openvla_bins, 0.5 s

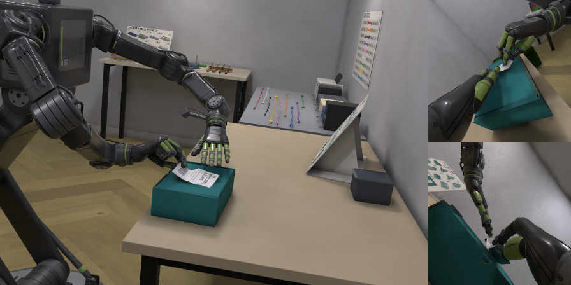R -90 63 1369, 82 57 -8, 58 -82 0, 0, tips 15 43 124, 24 50 126, 7 50 125, -10 43 56, -22 42 51. L -22 82 1478, -11 99 -1, -2 1 100, 30, tips 56 -104 74, 27 -143 97, 5 -154 102, -17 -145 98, -40 -123 85. Base. Camera 1293, 11 -96 -26

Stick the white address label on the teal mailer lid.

128 128 128 128 128 128 0 128 127 129 128 128 128 128 129 128 128 128 128 128 128 128 121 159 116 127 132 129 78 128 128 128 128 128 128 128 128 128 128 128 128 128 128 128 128 128 128
